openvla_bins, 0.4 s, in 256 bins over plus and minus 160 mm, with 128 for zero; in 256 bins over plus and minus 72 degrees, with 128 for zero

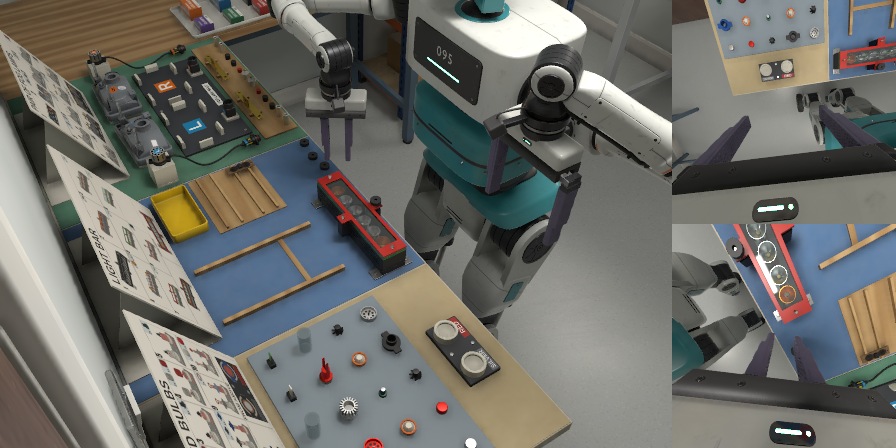R 4 -162 1542, 3 70 71, -100 -4 8, 36. L 301 -23 1081, 2 70 72, -51 -61 61, 128. Base. Camera 1908, -2 -70 -72

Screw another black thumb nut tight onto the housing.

106 123 179 126 86 85 73 128 128 128 128 128 128 255 128 128 128
